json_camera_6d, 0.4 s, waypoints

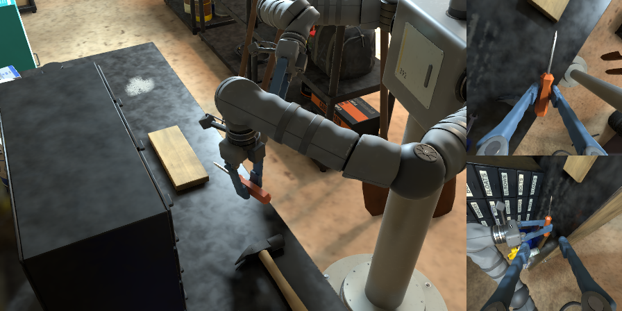R 90 -100 1100, -28 93 -25, 17 30 94, 66. L 36 69 1069, 10 69 72, 70 -56 44, 23. Camera 1804, -3 -76 -64
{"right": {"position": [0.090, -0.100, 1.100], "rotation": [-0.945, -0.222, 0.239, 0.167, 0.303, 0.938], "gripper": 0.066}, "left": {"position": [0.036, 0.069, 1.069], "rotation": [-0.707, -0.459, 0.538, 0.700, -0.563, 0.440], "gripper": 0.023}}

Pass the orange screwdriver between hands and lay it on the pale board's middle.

{"right": {"position": [0.042, -0.033, 1.080], "rotation": [-0.919, -0.235, 0.316, 0.199, 0.417, 0.887], "gripper": 0.066}, "left": {"position": [-0.008, 0.019, 1.063], "rotation": [-0.889, -0.282, 0.361, 0.435, -0.764, 0.476], "gripper": 0.000}}
